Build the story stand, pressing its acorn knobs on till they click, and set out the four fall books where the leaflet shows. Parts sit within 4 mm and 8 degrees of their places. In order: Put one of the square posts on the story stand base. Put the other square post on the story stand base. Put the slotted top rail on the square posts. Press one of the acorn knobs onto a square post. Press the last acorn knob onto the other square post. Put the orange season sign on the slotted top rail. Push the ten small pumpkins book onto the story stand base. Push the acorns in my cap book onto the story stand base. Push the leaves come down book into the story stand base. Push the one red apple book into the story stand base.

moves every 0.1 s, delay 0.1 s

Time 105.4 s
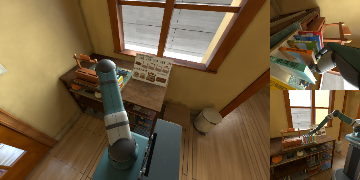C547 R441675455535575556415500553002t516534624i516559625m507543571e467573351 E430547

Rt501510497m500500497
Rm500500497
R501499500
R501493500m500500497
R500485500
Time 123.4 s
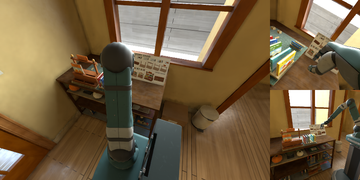C547 R482643427479595523529484594012t516528624i515566625m506543574e488541320 E430547

R468511518501480485500
R460514522502475481500
R455516525503472479500
R452517525505472478500
R452517525505472478500
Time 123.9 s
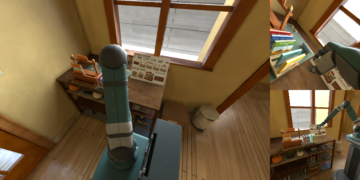C547 R467649436498598521489479597012t516528624i515566625m506543574e482547330 E430547

R452517524506472478500
R452517524507472478500
R452518524507473478500
R453517523508474479500
R457516521508476480500
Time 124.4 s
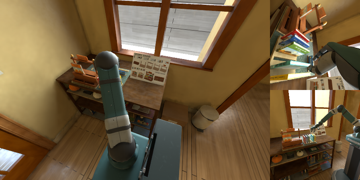C547 R445657449523591536437486577012t516528624i515566625m506543574e472560342 E430547

R462514518507479482500
R471511514506485487500
R481507509504490492500
R490503504
R496501500501498499500
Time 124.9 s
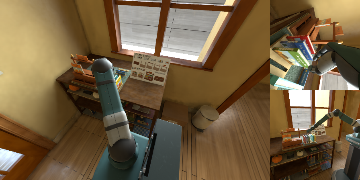C547 R429664459532578553414500551012t516528624i515566625m506543574e463572349 E430547

R499500499
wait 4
R501500500
hold
hold
hold
R500506500
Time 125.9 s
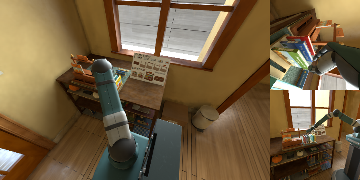C547 R428664459532578555413500550012t516528624i515566625m506543574e463572349 E430547

R500512499
R500519500
R500522500
R500521500
R500516499
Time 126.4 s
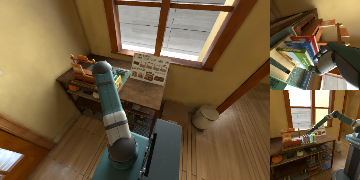C547 R428672459532578555413500550012t516528624i515566625m506543574e462576351 E430547

R500509499
hold
hold
R500500500t499504500i500495500
hold
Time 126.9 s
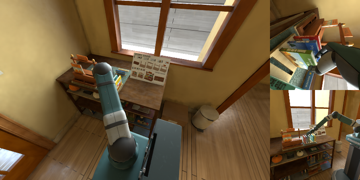C547 R428675459532578555413500550012t516528624i515566625m506543574e462578352 E430547

Rt500504500i501495500
Rt500503500i500495500
Rt500503500i500495500
Rt500499500i500499500
Rt501503499i501496498m500500499
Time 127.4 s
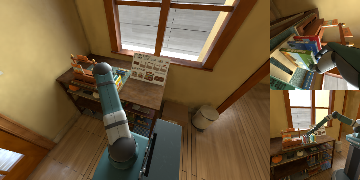C547 R428675459532578555413500550004t515532624i516559626m506544574e462578352 E430547

Rt501508498i501493497m500500497
Rt501511497i501491497
Rm500500497
Ri501491497m500500497
Rm500500497
Rm500500497
R500499500m500500497
R500493500
R501485500m500500497
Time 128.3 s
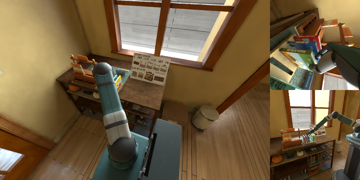C547 R428675459532578555413500550003t515534624i516558625m507544567e462578352 E430547

R501475500
R501467500m500500497
R500458499500500500500
R500450500
R500443500
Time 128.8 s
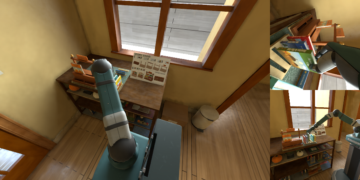C547 R428662459532577555413500550003t515534624i516558625m507544564e463571348 E430547

R501441500
R503443498499503503500
R507449495497507507500
R514466489494514514500
R520484484491521520500
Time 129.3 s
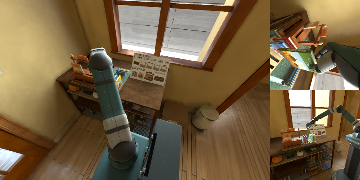C547 R429634458530580552416497554003t515534624i516558625m507544563e467559340 E430547

R524496481490524524500
R525498480491526525500
R525499480491526525500
R525499479491526525500
R526500480492526525500
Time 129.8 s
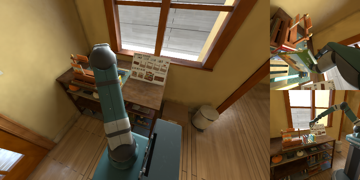C547 R439631447511595529450480584002t515534624i516558625m507544563e473550332 E430547

R526500479492527525500
R526500479492527525500
R526500478493527524500
R525501479494525523500
R523501481494523521500
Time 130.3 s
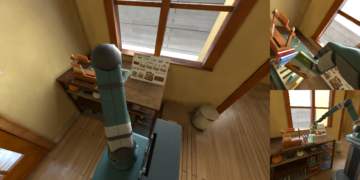C547 R451631436479596519504482598002t515534624i516558625m507544563e479543323 E430547

R517501486496518516500
R511500491497512511500
R506500495498506505500
hold
hold
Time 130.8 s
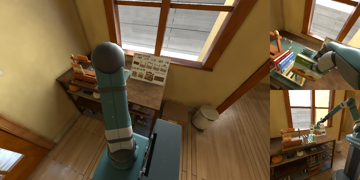C547 R457631430461589521534493594002t515534624i516558625m507544563e482540317 E430547

hold
hold
B505500500
B513500500
B524500500
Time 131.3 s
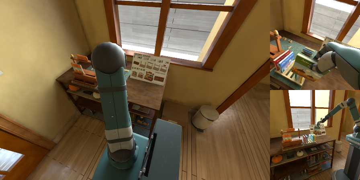C547 R457631430461590521534493594002t514534624i516558625m507544563e482540317 E430547

B534500500
B543500500
B551500500
B558500500
B564500500
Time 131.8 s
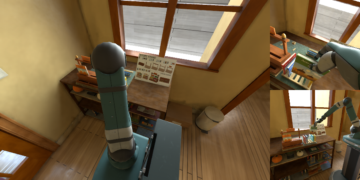C547 R457631430461590521534493594002t514534624i516558625m507544563e482540317 E430547

B568500500
B571500500
Rt503510497m500501499 B573500500
B573500500
B572500500
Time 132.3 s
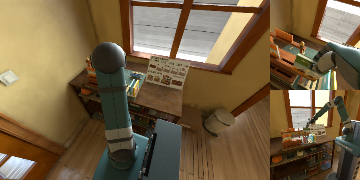C547 R458631430461590521534493594002t515534624i516558625m507544563e482540317 E430547

B569500501
B564500501
B559500500
B552500500
B544500500
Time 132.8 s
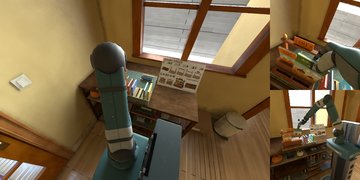C547 R458631430461590521534493594003t516534624i516558625m507545562e483540317 E430547

B535500500
B526500500
B516500500
hold
hold
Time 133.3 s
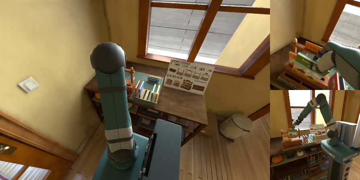C547 R458631430461590521534493594003t516534624i516558625m507545562e483540317 E430547

hold
hold
hold
hold
hold
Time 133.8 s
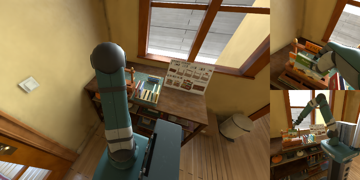C547 R458631430461590521534493594003t516534624i516558625m507545562e482540317 E430547

R506501497501500499500t501511497i502490497
R513504495501500498500t501513496i502488496
R525508490502500496500i502487496
R535510487503501494500t501514496
R540515487506501493500
